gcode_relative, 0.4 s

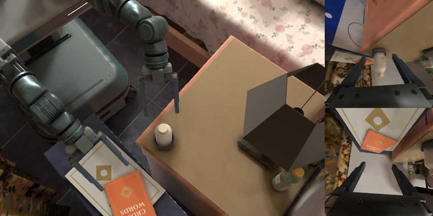R 678 -89 102, 84 11 -53, -13 99 0, 80. L 609 134 62, 59 -40 -70, 56 83 0, 80. Camera 917 -79 1019, -30 21 -93, 64 77 -3

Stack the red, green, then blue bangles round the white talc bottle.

T1 G91 G1 X0.0 Y0.1 Z0.0
T2 G91 G1 X-8.8 Y6.4 Z1.4 A-0.1 B-0.1 C0.0 S80.0
